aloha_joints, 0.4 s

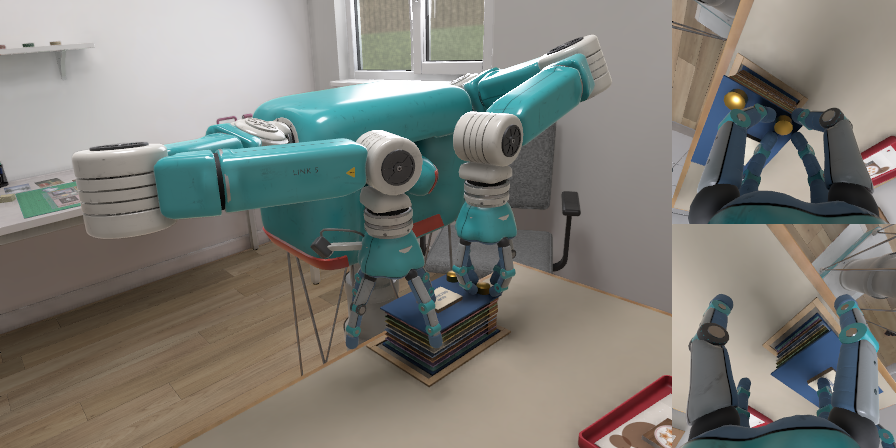R joints 77 76 -65 130 97 -87 -20, 354 -262 950, 0 1 -100, -2 100 1, 126, tips 0 -73 123, 72 0 123, 0 73 124, -72 0 123. L joints 111 11 -87 79 -72 77 166, 379 -102 950, 1 0 -100, 20 98 0, 28, tips 0 21 123, 21 0 123, 0 -21 123, -21 0 123. Torso joints 403. Base. Camera 780 -653 1308, -76 55 -36, 61 79 -8
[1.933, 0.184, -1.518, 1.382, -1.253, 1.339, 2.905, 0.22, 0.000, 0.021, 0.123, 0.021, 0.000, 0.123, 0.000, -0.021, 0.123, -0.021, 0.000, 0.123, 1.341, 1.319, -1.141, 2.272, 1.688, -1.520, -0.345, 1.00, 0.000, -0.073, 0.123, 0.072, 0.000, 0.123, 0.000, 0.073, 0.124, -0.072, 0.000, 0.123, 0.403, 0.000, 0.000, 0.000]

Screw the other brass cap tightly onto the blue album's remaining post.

[1.921, 0.186, -1.513, 1.388, -1.264, 1.341, 2.808, 0.13, 0.000, 0.015, 0.123, 0.014, 0.000, 0.123, 0.000, -0.014, 0.123, -0.015, 0.000, 0.123, 1.343, 1.310, -1.148, 2.272, 1.681, -1.529, -0.337, 0.93, 0.000, -0.073, 0.123, 0.073, 0.000, 0.123, 0.000, 0.067, 0.125, -0.072, 0.000, 0.123, 0.403, 0.000, 0.000, -0.001]
